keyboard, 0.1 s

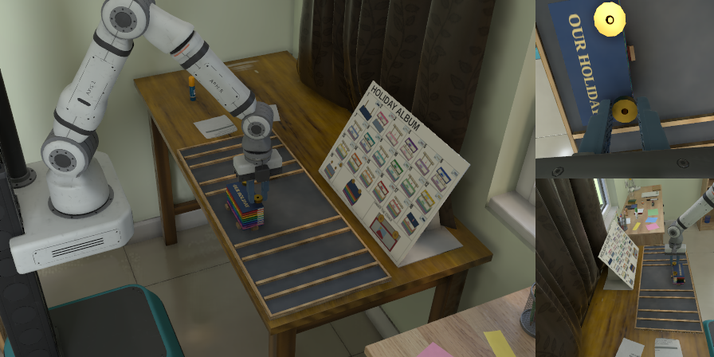R -18 1021 1277, 0 100 0, 94 0 33, 23. Camera 1112, 0 60 80, 100 -1 0

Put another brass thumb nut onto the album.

> e13 x23
